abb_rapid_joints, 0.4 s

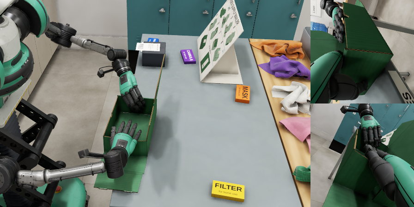R joints 24 28 -14 88 94 -82 -68, 457 -112 810, -8 47 -88, 14 88 46, 27, tips 50 105 75, 26 142 99, 5 154 102, -18 145 97, -39 121 88. L joints 22 50 -29 114 73 -45 -73, 493 127 832, 59 -11 -80, 3 99 -12, 7, tips 15 -49 122, 21 -70 125, 5 -72 124, -13 -73 122, -27 -78 109. Torso joints 235. Base. Camera 639 -1041 1719, -5 80 -60, 100 8 2
T_ROB_R: MoveAbsJ [24.3,27.8,-14.5,88.2,93.6,-81.7,-68.4], vmax, fine, tool0;
T_ROB_R: g_MoveTo 27.2;
T_ROB_R: Set_thumb [49.9,105.4,74.6];
T_ROB_R: Set_index [26.4,141.6,99.5];
T_ROB_R: Set_middle [4.5,153.6,102.3];
T_ROB_R: Set_ring [-17.7,144.6,97.3];
T_ROB_R: Set_little [-39.4,120.8,88.0];
T_ROB_L: MoveAbsJ [21.5,49.8,-29.5,114.3,72.9,-45.3,-73.4], vmax, fine, tool0;
T_ROB_L: g_MoveTo 7.2;
T_ROB_L: Set_thumb [15.4,-49.0,122.2];
T_ROB_L: Set_index [20.9,-70.4,124.8];
T_ROB_L: Set_middle [4.6,-71.9,124.4];
T_ROB_L: Set_ring [-12.8,-73.3,121.9];
T_ROB_L: Set_little [-27.0,-78.0,109.3];
Set_torso [235.1];
Set_base [0.0,0.0,0.0];

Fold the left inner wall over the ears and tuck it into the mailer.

T_ROB_R: MoveAbsJ [24.5,27.7,-14.4,88.1,93.5,-81.8,-68.3], vmax, fine, tool0;
T_ROB_R: g_MoveTo 28.3;
T_ROB_R: Set_thumb [50.7,104.1,76.4];
T_ROB_R: Set_index [26.4,143.5,96.4];
T_ROB_R: Set_middle [4.5,154.1,101.9];
T_ROB_R: Set_ring [-18.4,144.9,97.7];
T_ROB_R: Set_little [-39.8,122.6,83.0];
T_ROB_L: MoveAbsJ [21.5,49.9,-29.2,113.9,73.3,-44.9,-74.0], vmax, fine, tool0;
T_ROB_L: g_MoveTo 3.1;
T_ROB_L: Set_thumb [15.2,-50.1,121.4];
T_ROB_L: Set_index [21.2,-67.0,124.6];
T_ROB_L: Set_middle [4.5,-69.3,123.6];
T_ROB_L: Set_ring [-12.7,-69.7,120.9];
T_ROB_L: Set_little [-27.0,-77.8,109.3];
Set_base [0.0,0.1,0.0];
